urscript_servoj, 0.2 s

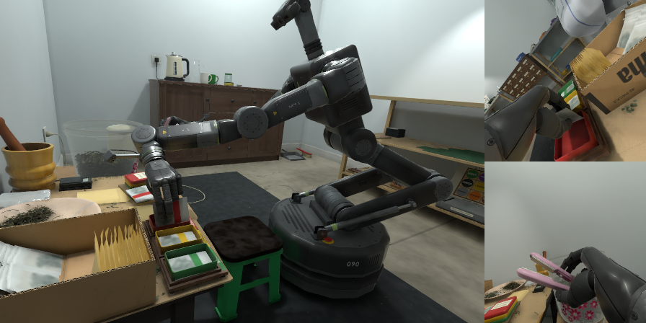R joints 59 30 -27 66 -34 31 118, 752 -177 160, 38 86 -34, 78 -10 61, 37, tips 12 19 124, 24 72 125, 6 71 125, -10 41 61, -22 40 55. L joints 87 7 -2 22 -47 -106 104, 651 436 62, -25 26 -93, 38 -86 -34, 2, tips 14 -37 123, 24 -53 125, 6 -56 125, -10 -42 59, -22 -40 54. Torso joints 21. Base. Camera 538 1031 379, -11 -95 -28, -99 9 8
servoj([1.0234, 0.5213, -0.4756, 1.1540, -0.5984, 0.5450, 2.0613]) # right
rq_move(156) # right
set_thumb([0.012, 0.019, 0.124]) # right
set_index([0.024, 0.072, 0.125]) # right
set_middle([0.006, 0.071, 0.125]) # right
set_ring([-0.010, 0.041, 0.061]) # right
set_little([-0.022, 0.040, 0.055]) # right
servoj([1.5212, 0.1146, -0.0404, 0.3762, -0.8144, -1.8426, 1.8202]) # left
rq_move(250) # left
set_thumb([0.014, -0.037, 0.123]) # left
set_index([0.024, -0.053, 0.125]) # left
set_middle([0.006, -0.056, 0.125]) # left
set_ring([-0.010, -0.042, 0.059]) # left
set_little([-0.022, -0.040, 0.054]) # left
set_torso([0.021])
set_base([0.000, 0.000, 0.0000])

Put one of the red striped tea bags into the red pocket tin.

rq_move(197) # right
set_thumb([0.013, 0.024, 0.124]) # right
set_index([0.023, 0.070, 0.126]) # right
set_middle([0.006, 0.069, 0.125]) # right
set_ring([-0.011, 0.041, 0.061]) # right
set_little([-0.021, 0.040, 0.055]) # right
servoj([1.5650, 0.1115, -0.0260, 0.2661, -0.7974, -1.7858, 1.8683]) # left
rq_move(255) # left
set_thumb([0.015, -0.039, 0.123]) # left
set_index([0.023, -0.053, 0.125]) # left
set_middle([0.006, -0.054, 0.124]) # left
set_ring([-0.010, -0.042, 0.061]) # left
set_little([-0.022, -0.040, 0.055]) # left
set_base([0.000, 0.000, -0.0003])
